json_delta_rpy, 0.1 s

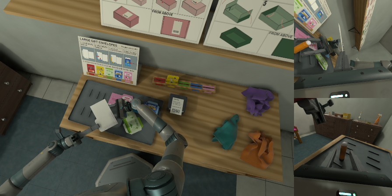R 538 -15 54, 9 93 -34, 100 -9 0, 55. L 428 1 195, 22 -97 10, -34 2 94, 0. Base. Camera 179 -219 1131, 34 -10 -93, -26 -96 1

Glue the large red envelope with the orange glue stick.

{}
